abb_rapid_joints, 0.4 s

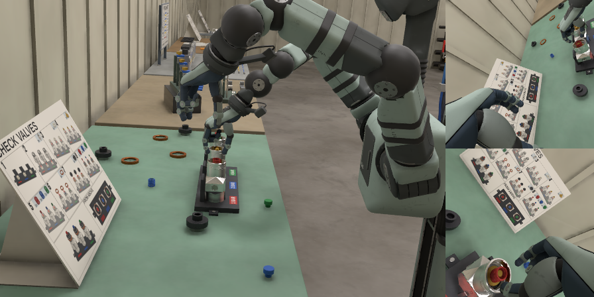R joints 140 9 63 99 57 -9 -9, 512 6 149, 1 -1 -100, 98 20 1, 18, tips 12 19 104, 12 61 105, 6 37 62, -8 34 55. L joints 162 35 28 65 59 -62 -90, 505 348 314, -1 0 -100, -82 57 1, 66, tips 13 0 105, 20 -79 106, 5 -78 106, -8 -34 55. Torso joints 621. Base. Camera 365 1294 547, 10 -95 -29, -99 -12 5
T_ROB_R: MoveAbsJ [140.2,8.9,63.1,99.3,56.6,-8.8,-9.1], vmax, fine, tool0;
T_ROB_R: g_MoveTo 17.8;
T_ROB_R: Set_thumb [12.3,18.6,104.4];
T_ROB_R: Set_index [12.2,61.4,105.3];
T_ROB_R: Set_middle [5.7,36.6,61.7];
T_ROB_R: Set_ring [-8.0,33.8,54.9];
T_ROB_L: MoveAbsJ [161.7,35.4,28.1,64.8,59.1,-61.6,-90.0], vmax, fine, tool0;
T_ROB_L: g_MoveTo 66.2;
T_ROB_L: Set_thumb [12.7,0.3,104.7];
T_ROB_L: Set_index [20.1,-78.7,105.6];
T_ROB_L: Set_middle [5.1,-78.2,105.7];
T_ROB_L: Set_ring [-8.2,-33.8,55.3];
Set_torso [621.1];
Set_base [0.0,0.0,0.0];

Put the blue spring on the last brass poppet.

T_ROB_R: MoveAbsJ [142.2,8.7,63.6,97.0,57.4,-12.2,-10.6], vmax, fine, tool0;
T_ROB_R: g_MoveTo 14.0;
T_ROB_R: Set_thumb [12.4,20.6,104.4];
T_ROB_R: Set_index [12.7,57.9,105.4];
T_ROB_R: Set_middle [4.7,36.6,62.7];
T_ROB_R: Set_ring [-8.0,33.8,55.9];
T_ROB_L: MoveAbsJ [161.7,35.4,28.1,64.8,59.1,-61.7,-90.0], vmax, fine, tool0;
T_ROB_L: g_MoveTo 65.9;
T_ROB_L: Set_thumb [12.8,0.1,104.8];
T_ROB_L: Set_index [20.1,-78.8,105.6];
T_ROB_L: Set_middle [5.1,-78.3,105.7];
T_ROB_L: Set_ring [-8.2,-33.6,55.2];
